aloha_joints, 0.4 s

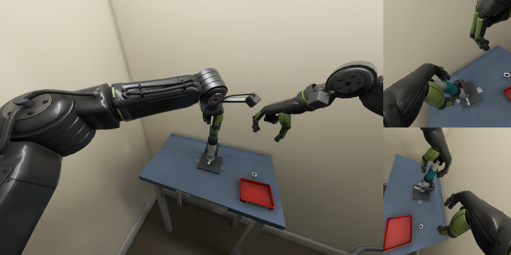R joints 7 100 18 115 108 -71 5, 391 -356 219, 0 0 -100, 91 41 0, 56, tips 15 12 124, 24 82 125, 6 82 125, -10 40 66, -22 39 60. L joints 111 -7 -89 75 81 -71 57, 466 -199 198, -1 -1 -100, -86 51 0, 46, tips 15 -17 124, 24 -77 125, 7 -77 125, -10 -40 66, -22 -39 60. Torso joints 298. Base. Camera 107 -24 485, 80 -19 -57, -23 -97 0
[1.946, -0.127, -1.562, 1.310, 1.417, -1.240, 0.998, 0.48, 0.015, -0.017, 0.124, 0.024, -0.077, 0.125, 0.007, -0.077, 0.125, -0.010, -0.040, 0.066, -0.022, -0.039, 0.060, 0.126, 1.754, 0.310, 2.011, 1.880, -1.236, 0.089, 0.58, 0.015, 0.012, 0.124, 0.024, 0.082, 0.125, 0.006, 0.082, 0.125, -0.010, 0.040, 0.066, -0.022, 0.039, 0.060, 0.298, 0.000, 0.000, 0.000]

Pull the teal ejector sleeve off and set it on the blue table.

[1.949, -0.123, -1.559, 1.315, 1.420, -1.243, 0.998, 0.48, 0.015, -0.016, 0.124, 0.024, -0.078, 0.125, 0.007, -0.077, 0.125, -0.010, -0.041, 0.066, -0.021, -0.039, 0.060, 0.129, 1.756, 0.312, 2.012, 1.884, -1.240, 0.090, 0.58, 0.015, 0.011, 0.124, 0.024, 0.082, 0.126, 0.006, 0.082, 0.125, -0.009, 0.040, 0.066, -0.021, 0.038, 0.059, 0.298, 0.000, 0.000, 0.000]
